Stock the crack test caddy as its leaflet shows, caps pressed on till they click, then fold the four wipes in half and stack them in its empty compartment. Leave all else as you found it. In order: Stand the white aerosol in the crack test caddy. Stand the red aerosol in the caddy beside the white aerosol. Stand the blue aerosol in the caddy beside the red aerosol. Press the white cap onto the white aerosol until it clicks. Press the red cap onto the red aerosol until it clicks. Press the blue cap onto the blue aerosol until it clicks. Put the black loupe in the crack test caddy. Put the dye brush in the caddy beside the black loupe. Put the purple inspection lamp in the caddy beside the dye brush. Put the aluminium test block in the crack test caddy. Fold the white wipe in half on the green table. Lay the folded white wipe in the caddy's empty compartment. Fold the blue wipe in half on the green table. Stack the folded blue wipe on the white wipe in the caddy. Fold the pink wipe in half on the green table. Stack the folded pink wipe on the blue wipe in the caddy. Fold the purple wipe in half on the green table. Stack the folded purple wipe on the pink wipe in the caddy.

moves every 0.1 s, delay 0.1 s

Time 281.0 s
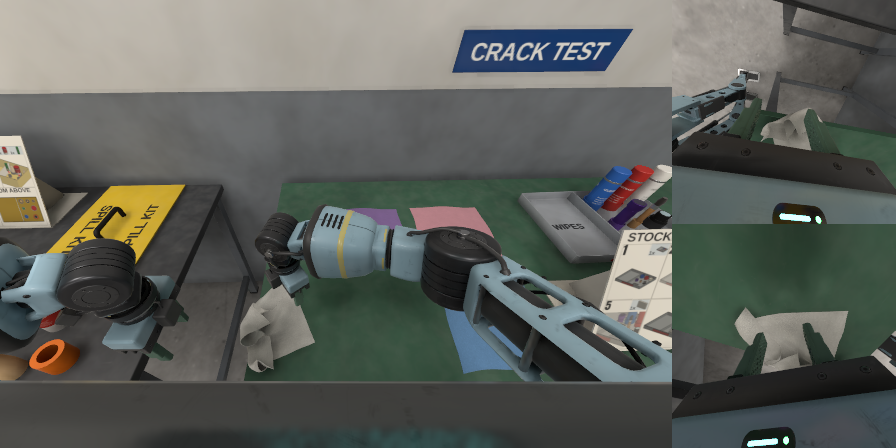C545 R471645331500600500558500418052e542575305 L422624297500600500499500600060e357553258 E500546

R498502503500509500500
R499501501
hold
hold
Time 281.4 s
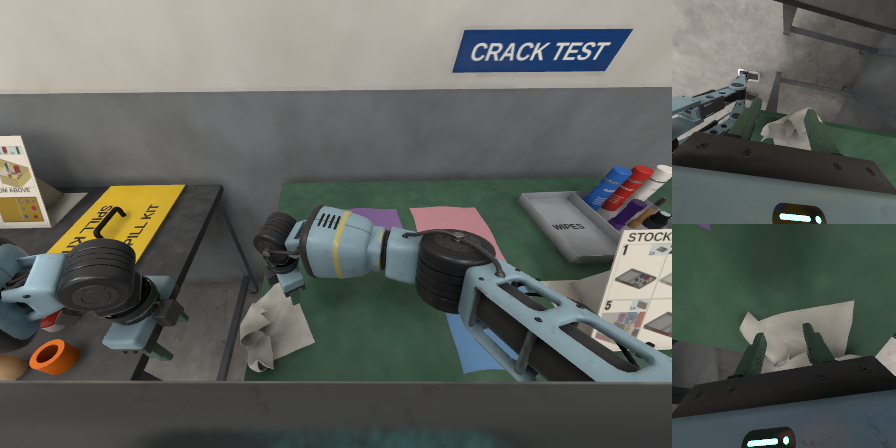C545 R470645332500600500548500412052e540576304 L422624297500600500499500600060e357553258 E500546

R499507501500501500497
R499516503500503500500
R498524504500504500500
R498526505500504500500
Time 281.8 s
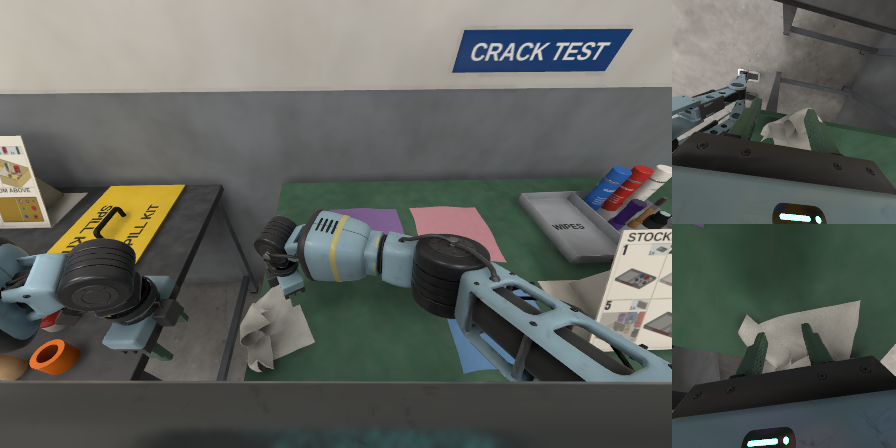C545 R469650333500600500546500411049e539577303 L422624297500600500499500600060e357553258 E500546

R498521503500503500500
R499514503501502500500
R500510501
R500507500
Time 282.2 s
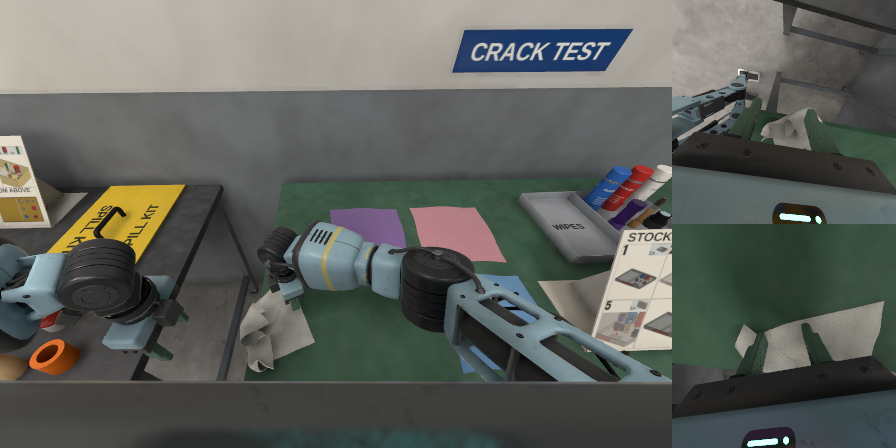C545 R469658334500600500542500409049e534581300 L422624297500600500499500600060e357553258 E500546

R500503500
hold
hold
R501502500499500500490
R501502500500500500490
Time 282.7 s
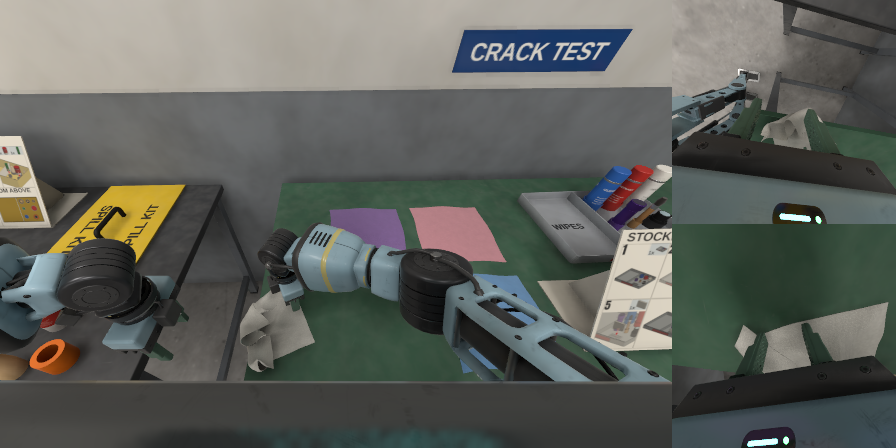C545 R468659335500600501542500409049e534582300 L422624298500600500499500600060e357553258 E500546

R500503500500500500490
R501502500500500500490
R501502500499500500490
R501502500499500499490
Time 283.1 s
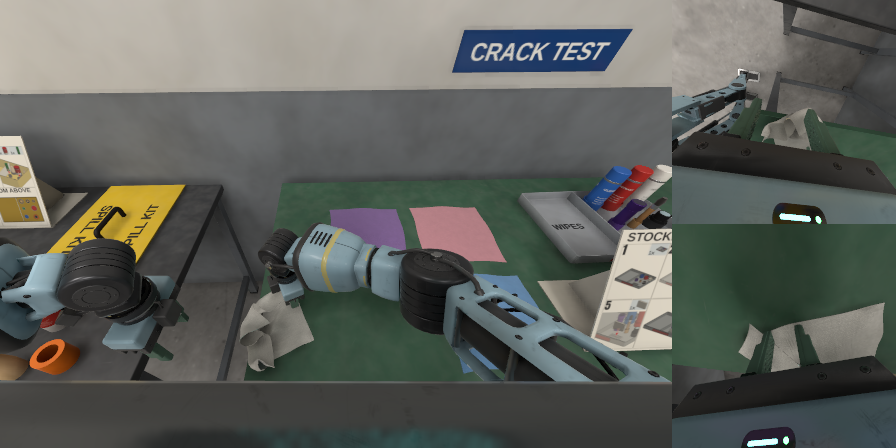C545 R468659335499600501542501409030e534582300 L422624298500600500499500600060e357553258 E500546

R501502499500500499490
R501502499500500499490
R501502499499500500493
R501503499499500500495
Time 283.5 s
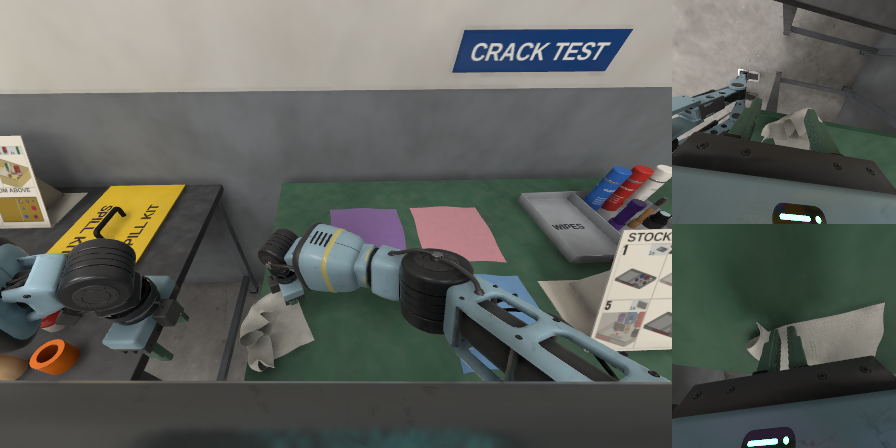C545 R468659335500600501542501409011e534581300 L422624297500600500499500600060e357553258 E500546

hold
R501502498500500499495
hold
hold
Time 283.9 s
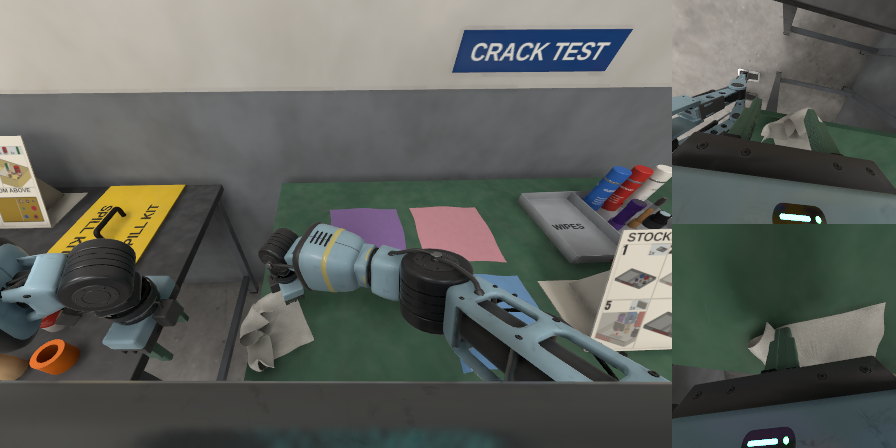C545 R468659335499600501542501409000e534581300 L422624298500600500499500600060e357553258 E500546

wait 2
R501502499499500500540
R501502499499500500540
R501502499499500499540
R501502500500500499540
